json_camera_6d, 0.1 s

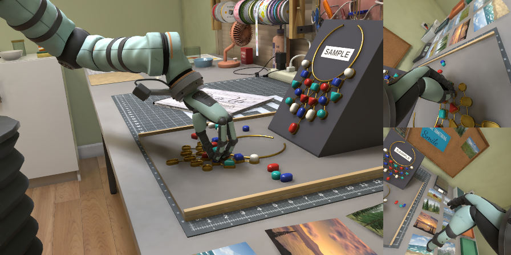R 17 -176 416, 7 95 30, 99 -4 -11, 81, tips 13 -10 103, 18 89 104, 3 90 105. L 41 47 690, 8 95 30, -86 -8 50, 1, tips 12 -34 104, 18 -45 105, 3 -49 106. Camera 286, -7 -95 -30
{"right": {"position": [0.017, -0.176, 0.416], "rotation": [0.096, -0.307, 0.947, 0.993, -0.039, -0.114], "gripper": 0.081, "thumb": [0.013, -0.010, 0.103], "index": [0.018, 0.089, 0.104], "middle": [0.003, 0.090, 0.105]}, "left": {"position": [0.041, 0.047, 0.690], "rotation": [-0.497, 0.301, -0.814, -0.864, -0.082, 0.497], "gripper": 0.001, "thumb": [0.012, -0.034, 0.104], "index": [0.018, -0.045, 0.105], "middle": [0.003, -0.049, 0.106]}}

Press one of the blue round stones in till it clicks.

{"right": {"position": [0.019, -0.175, 0.417], "rotation": [0.097, -0.306, 0.947, 0.993, -0.036, -0.113], "gripper": 0.081, "thumb": [0.013, -0.010, 0.103], "index": [0.018, 0.089, 0.104], "middle": [0.003, 0.090, 0.105]}, "left": {"position": [0.042, 0.056, 0.694], "rotation": [-0.497, 0.298, -0.815, -0.865, -0.091, 0.494], "gripper": 0.000, "thumb": [0.014, -0.040, 0.103], "index": [0.017, -0.042, 0.104], "middle": [0.003, -0.045, 0.104]}}
